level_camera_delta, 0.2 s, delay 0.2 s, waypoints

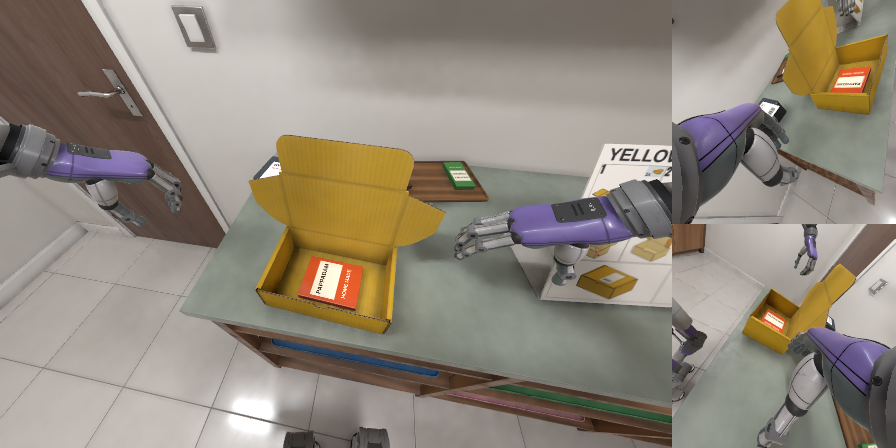R 269 314 176, -1 100 0, -94 -1 34, 96, tips 15 -23 117, 21 117 117, 4 117 119, -13 118 115. L -320 292 273, 0 100 0, -76 0 -64, 39, tips 15 -20 124, 21 -74 125, 4 -74 125, -13 -75 122. Base. Head 0 50. Camera 1315, 0 77 64, 100 0 0

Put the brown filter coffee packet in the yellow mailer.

R526492599500529498500t500500500i500500500m500499500r500499501 L500501501500500500501t500500500m500501500r500500500 B500500500 E499499
